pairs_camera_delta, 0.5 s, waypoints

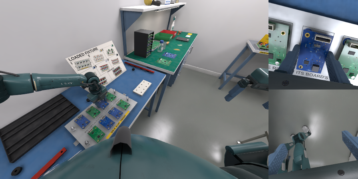R 420 44 330, 0 70 71, 96 21 -21, 110. L -221 93 612, 0 70 71, 56 -59 58, 51. Base. Camera 536, 0 -70 -72

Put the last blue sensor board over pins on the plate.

R: rotation rx=-0.1 ry=-0.1 rz=+0.1 | L: position x=+0 y=+1 z=+1 rotation rx=+0.1 ry=+0.0 rz=+0.0 grip=+15 | base forward=+0 left=+0 turn_left=+0.0
